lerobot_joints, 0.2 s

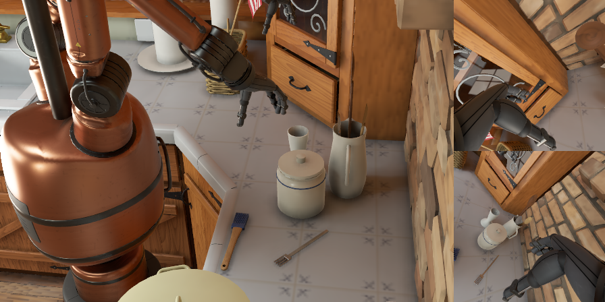R joints 42 -13 -11 132 36 29 -87, 271 -420 1298, 0 0 -100, 100 0 0, 81, tips 13 -10 103, 17 89 104, 3 81 105, -11 85 103. L joints -42 51 -18 76 -36 36 53, 588 -89 1296, 0 0 -100, -100 0 0, 81, tips 13 10 103, 18 -89 104, 3 -89 105, -11 -90 102. Torso joints 367. Camera -377 -1323 1986, 43 70 -57, 82 -56 -7
{"right_j1.pos": 42.5, "right_j2.pos": -13.5, "right_j3.pos": -11.2, "right_j4.pos": 131.6, "right_j5.pos": 35.5, "right_j6.pos": 29.2, "right_j7.pos": -87.4, "right_grip.pos": 100, "right_thumb_x.pos": 12.6, "right_thumb_y.pos": -10.3, "right_thumb_z.pos": 103.3, "right_index_x.pos": 16.8, "right_index_y.pos": 89.0, "right_index_z.pos": 104.2, "right_middle_x.pos": 3.3, "right_middle_y.pos": 80.9, "right_middle_z.pos": 105.1, "right_ring_x.pos": -10.5, "right_ring_y.pos": 85.0, "right_ring_z.pos": 102.8, "left_j1.pos": -42.4, "left_j2.pos": 51.0, "left_j3.pos": -18.2, "left_j4.pos": 76.3, "left_j5.pos": -35.9, "left_j6.pos": 35.9, "left_j7.pos": 53.0, "left_grip.pos": 100, "left_thumb_x.pos": 12.6, "left_thumb_y.pos": 10.3, "left_thumb_z.pos": 103.3, "left_index_x.pos": 17.8, "left_index_y.pos": -89.0, "left_index_z.pos": 104.3, "left_middle_x.pos": 3.4, "left_middle_y.pos": -89.5, "left_middle_z.pos": 105.3, "left_ring_x.pos": -10.6, "left_ring_y.pos": -90.1, "left_ring_z.pos": 102.1, "t1.pos": 367.5}

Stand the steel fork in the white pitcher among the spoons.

{"right_j1.pos": 42.4, "right_j2.pos": -13.4, "right_j3.pos": -11.2, "right_j4.pos": 131.6, "right_j5.pos": 35.6, "right_j6.pos": 29.2, "right_j7.pos": -87.4, "right_grip.pos": 76, "right_thumb_x.pos": 12.5, "right_thumb_y.pos": -10.3, "right_thumb_z.pos": 103.3, "right_index_x.pos": 13.6, "right_index_y.pos": 89.0, "right_index_z.pos": 104.3, "right_middle_x.pos": 4.7, "right_middle_y.pos": 37.1, "right_middle_z.pos": 70.0, "right_ring_x.pos": -8.6, "right_ring_y.pos": 33.7, "right_ring_z.pos": 67.3, "left_j1.pos": -42.4, "left_j2.pos": 51.1, "left_j3.pos": -18.2, "left_j4.pos": 76.2, "left_j5.pos": -35.9, "left_j6.pos": 35.9, "left_j7.pos": 53.0, "left_grip.pos": 100, "left_thumb_x.pos": 12.6, "left_thumb_y.pos": 10.3, "left_thumb_z.pos": 103.3, "left_index_x.pos": 17.8, "left_index_y.pos": -89.0, "left_index_z.pos": 104.3, "left_middle_x.pos": 3.4, "left_middle_y.pos": -89.5, "left_middle_z.pos": 105.3, "left_ring_x.pos": -10.6, "left_ring_y.pos": -90.1, "left_ring_z.pos": 102.1, "t1.pos": 367.5}
